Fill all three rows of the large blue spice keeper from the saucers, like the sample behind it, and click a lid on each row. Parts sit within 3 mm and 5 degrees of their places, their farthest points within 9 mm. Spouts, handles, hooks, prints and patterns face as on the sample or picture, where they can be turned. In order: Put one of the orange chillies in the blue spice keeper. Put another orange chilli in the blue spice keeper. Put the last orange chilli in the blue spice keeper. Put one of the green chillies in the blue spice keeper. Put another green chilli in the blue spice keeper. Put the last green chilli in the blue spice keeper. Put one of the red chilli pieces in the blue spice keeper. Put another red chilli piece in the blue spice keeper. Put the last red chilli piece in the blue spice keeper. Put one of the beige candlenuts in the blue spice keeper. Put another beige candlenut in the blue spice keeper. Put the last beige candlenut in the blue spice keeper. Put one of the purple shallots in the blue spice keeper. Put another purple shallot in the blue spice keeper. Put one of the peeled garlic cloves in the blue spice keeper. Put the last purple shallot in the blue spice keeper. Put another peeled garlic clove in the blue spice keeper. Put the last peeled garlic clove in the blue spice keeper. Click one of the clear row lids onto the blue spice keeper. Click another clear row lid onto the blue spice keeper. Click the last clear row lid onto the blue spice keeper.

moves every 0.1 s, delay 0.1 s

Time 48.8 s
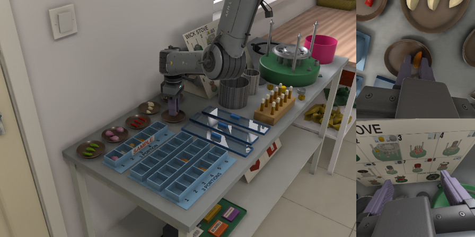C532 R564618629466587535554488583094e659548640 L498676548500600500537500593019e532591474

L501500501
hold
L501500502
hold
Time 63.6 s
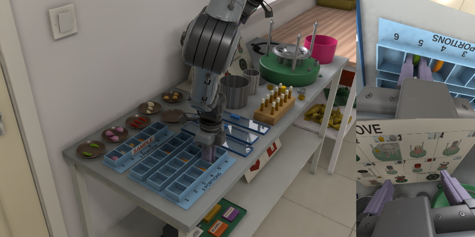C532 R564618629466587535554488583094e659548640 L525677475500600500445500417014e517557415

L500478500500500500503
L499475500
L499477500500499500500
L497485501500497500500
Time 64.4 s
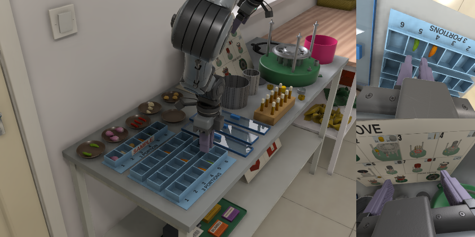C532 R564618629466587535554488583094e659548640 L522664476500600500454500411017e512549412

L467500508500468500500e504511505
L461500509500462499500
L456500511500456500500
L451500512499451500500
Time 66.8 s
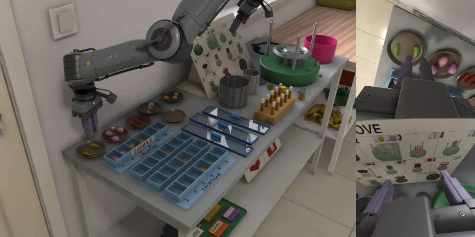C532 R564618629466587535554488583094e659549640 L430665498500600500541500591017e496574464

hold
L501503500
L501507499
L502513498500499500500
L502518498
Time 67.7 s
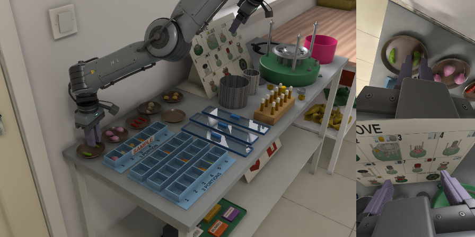C532 R564618629466587535554488583094e659549640 L431676497500600500540500592017e495574468

hold
L499502497
L499501497
L498499497
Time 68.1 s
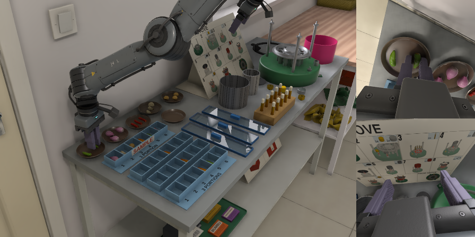C532 R564618629466587535554488583094e659549640 L430677496500600500540500592017e495573468

hold
L500500500
L501500502
hold
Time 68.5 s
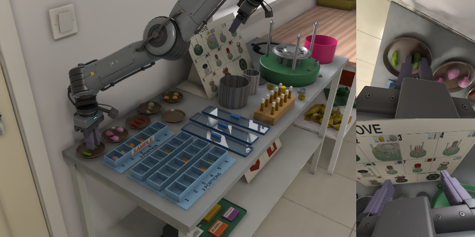C532 R564618629466587535554488583094e659549640 L430677496500600500540500592017e495573468

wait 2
L500501501
L501503501
L501503501
L500503500
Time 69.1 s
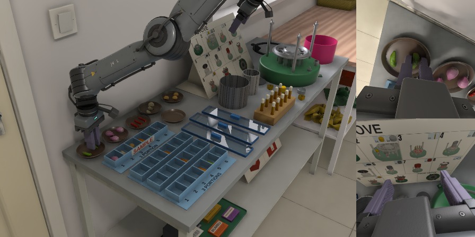C532 R564618629466587535554488583094e659549640 L431678496500600500540500592017e495574468

hold
hold
hold
L500500500500500500493
L500500500
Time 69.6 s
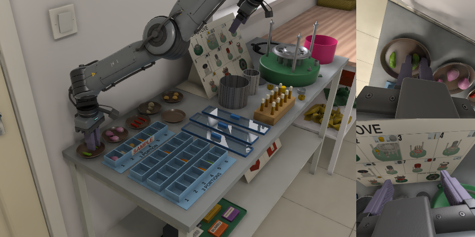C532 R564618629466587535554488583094e659549640 L430678496500600500540500592017e495573469

hold
hold
hold
hold
L500496500
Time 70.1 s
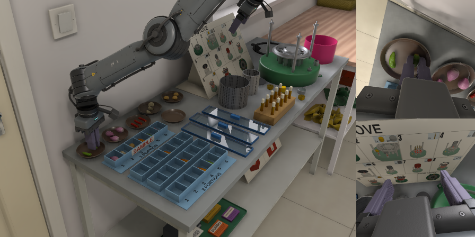C532 R564618629466587535554488583094e659549640 L430678496500600500540500592011e495573469

L500490500
L501482499500501500500
L502476499500502500500
L505476498500506500500
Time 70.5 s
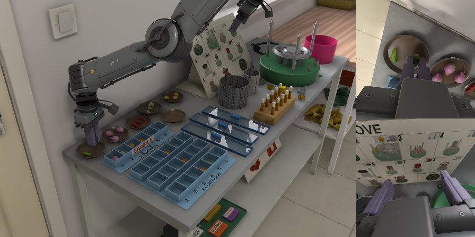C532 R564618629466587535554488583094e659549640 L431672496500600500541500591011e496574466

L509481499500511500500
L516490498500518499500
L522497497500525499500
L529500496500533500500
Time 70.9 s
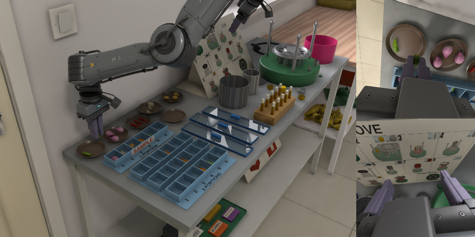C532 R564618629466587535554488583094e659549640 L436666496500600500559500580011e499575459

L535500495500540500500
L541500494500547499500
L544500493500551499500e515494467
L546501493500553500500
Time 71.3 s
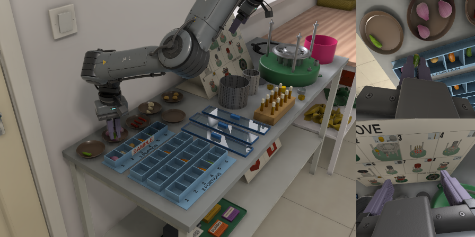C532 R564618629466587535554488584094e659548640 L455665493500600499598500518011e507574444

L547501494501554500500
L547500493500555499500
L547500493500555499500
L548500494500556500500
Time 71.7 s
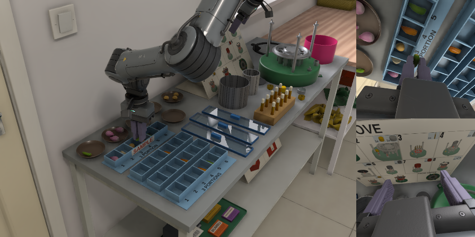C532 R564618629466587535554488584094e659548640 L475666490500600499580500439011e509567430

L548500493501555500500
L546500493501554499500
L543500494500552499500
L540500495500548500500
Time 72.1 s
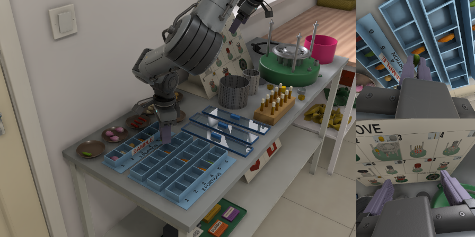C532 R564618629466587535554488584094e659548640 L494666487500600500519500402011e509560423

L536501495501542500500
L530502495500535500500
L524503497500528500500e503499497
L517506498500520500500
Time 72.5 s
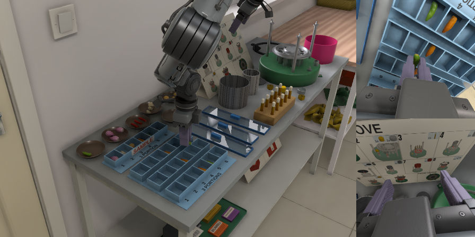C532 R564618629466587535554488583094e659548640 L510666485500600500457500410011e508556419

L511509498500513499500
L505508500500507500500
L502505500501503500500
hold
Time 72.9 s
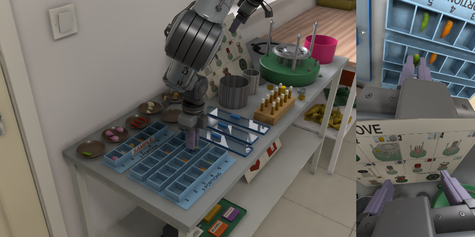C532 R564618629466587535554488583094e659549640 L513669485500600500445500416011e509557419

L500500499500500500500
hold
L500500501
hold
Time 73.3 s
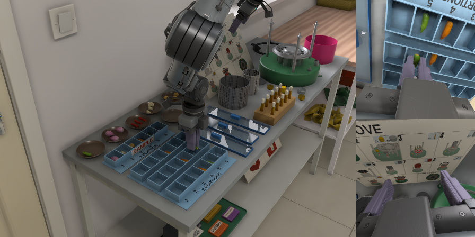C532 R564618629466587535554488583094e659549640 L513669485500600500445500417011e509557419

hold
L499502501
L499505501
L500509501
L500513500
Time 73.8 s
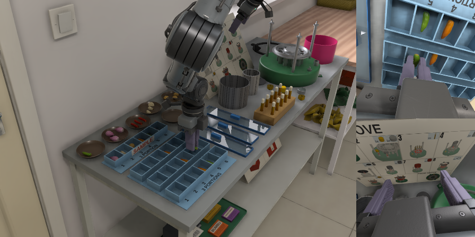C532 R564618629466587535554488583094e659549640 L513671485500600500445500417011e510558420

L500515500
L500514500
L500510501
L500506500500500500503
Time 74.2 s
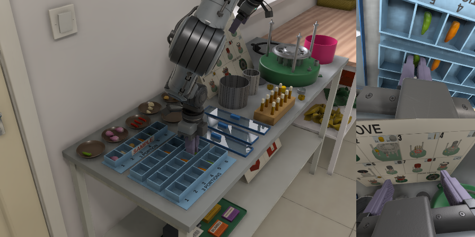C532 R564618629466587535554488583094e659549640 L513676485500600500445500417011e511560421

hold
hold
hold
hold
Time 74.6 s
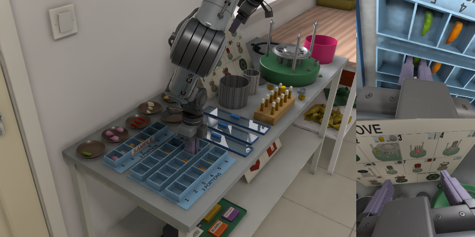C532 R564618629466587535554488583094e659549640 L513678485500600500445500417014e511561422

hold
L500497500
L500492500
L500484500
L500477500
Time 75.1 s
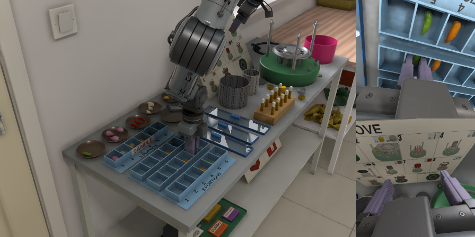C532 R564618629466587535554488583094e659549640 L513676485500600500445500417014e511560421

L499475500
L499478500500499500500
L497486500500496500500
L494493500500493500500
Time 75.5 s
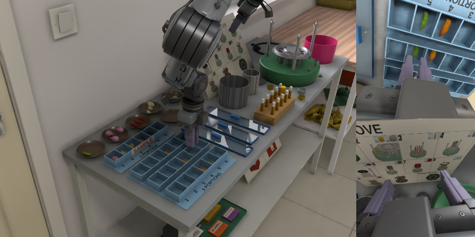C532 R564618629466587535554488583094e659549640 L512665485500600500447500415014e508554418

L488498500500488500500
L483500501500481500500
L476500501500473500500
L470500501500467500500
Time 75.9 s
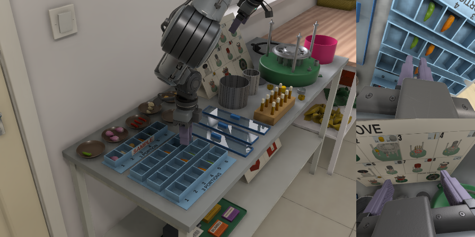C532 R564618629466587535554488583094e659549640 L506665485500600500467500406014e508554418

L464500501500460500500e503509506
L459500501500455500500e504512508
L456500500499451500500
L453500501499448500500
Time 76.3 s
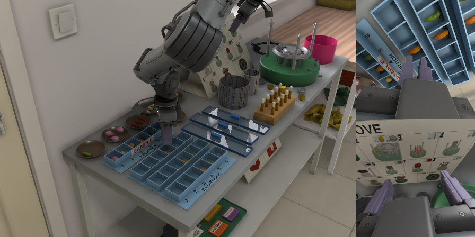C532 R564618629466587535554488583094e659549640 L490665485500600500529500404014e509558421

L453500501500447500500
L453500501500447500500
L453500501500447500500
L452500501500447500500
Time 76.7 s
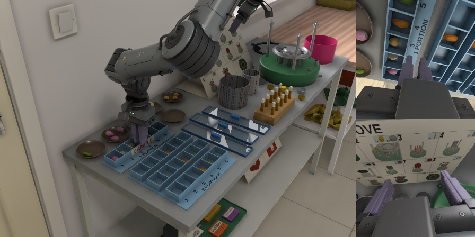C532 R564618629466587535554488583094e659549640 L469665486500600500589500455014e508565428

L452500501499447500500
L453499501499447500500e491514533
L455499502499449501500
L457500501499451501500
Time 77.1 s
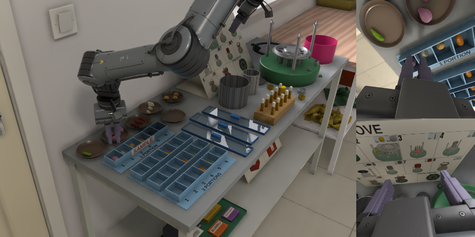C532 R564618629466587535554488583094e659548640 L446665486500600500591500542014e503572445

L461500500500456500500
L465500500500462500500
L472500500499469501500
L479500501499476501500
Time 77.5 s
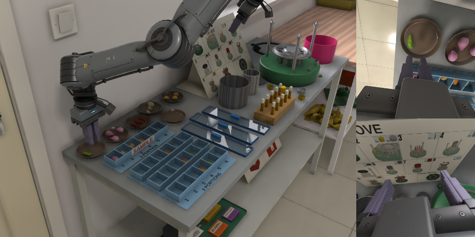C532 R564618629466587535554488583094e659548640 L432665487501600500556499583014e497572454

L485500500500483500500
L490500500500489500500
L494500500500494501500
L498500500
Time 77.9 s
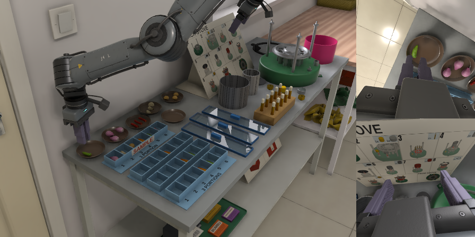C532 R564618629466587535554488583094e659548640 L426665487500600500535500594014e493570460

hold
hold
hold
L500501499495500501503
L499503496490500503500
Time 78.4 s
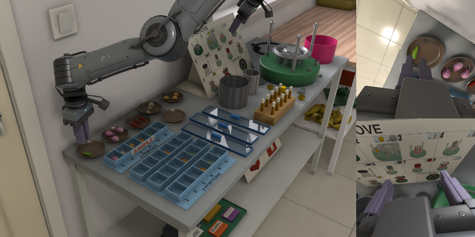C532 R564618629466587535554488583094e659548640 L425665486500600499534501594014e494571460

L499507494485499506500
L500512491480499507500
L500515492482500506500
L498515493488500505500
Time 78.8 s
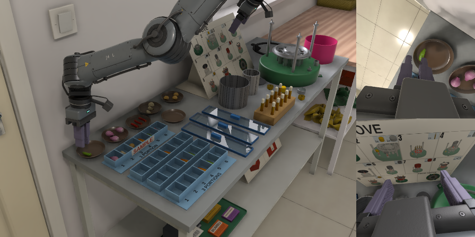C532 R564618629466587535554488583094e659548640 L425669484492597475533526591017e495572463

L497514492494500503500
L498513493
L499509497
L499504500
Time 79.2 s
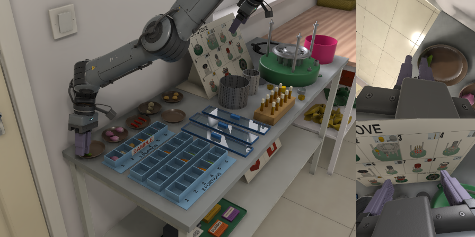C532 R564618629466587535554488583094e659548640 L424675481489594467531535588017e494572466

L500502501
L501501501
L502500504
L502500505
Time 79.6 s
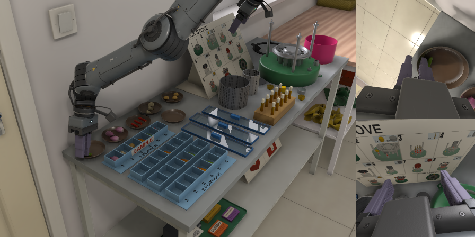C532 R564618629466587535554488583094e659548640 L424675481488594468531534588017e494572466

L502500504
L501499503
L501498501
L500496501501500500500
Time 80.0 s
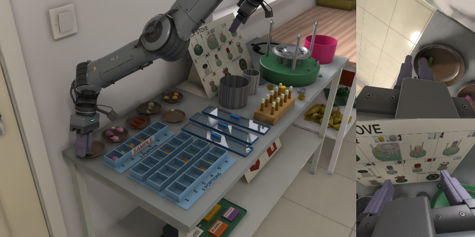C532 R564618629466587535554488583094e659548640 L425675483488594468531534588017e494572466

L501496502504500498500
L501497505508500497500
L502499508514500495500
L504502509517500494500
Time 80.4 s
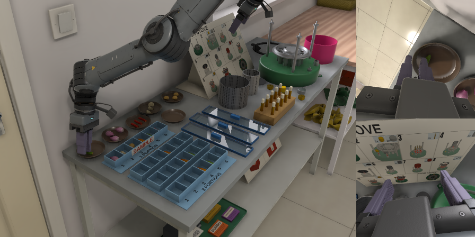C532 R564618629466587535554488583094e659548640 L426674485491597476533525591017e494572464

L504504508516500494500
L503505508514500495500
L501504506509500497500
L501503503
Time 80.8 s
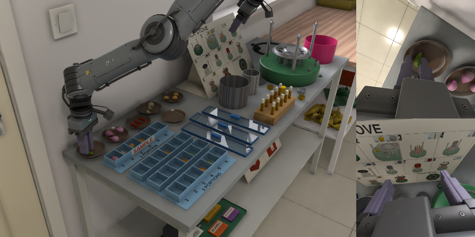C532 R564618629466587535554488583094e659548640 L427675487499600497534503594017e493571465

hold
hold
hold
L499501500
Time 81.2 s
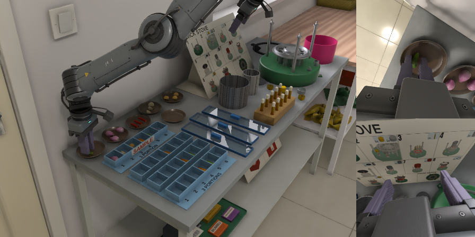C532 R564618629466587535554488583094e659548640 L427676488500600500534500594017e492571465

L500502500
L500504500
L500505500
L500504501
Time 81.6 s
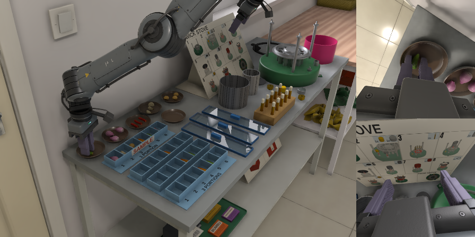C532 R564618629466587535554488583094e659548640 L427677488500600499534501594017e492571466

L500503500
hold
hold
L500500500501500500493
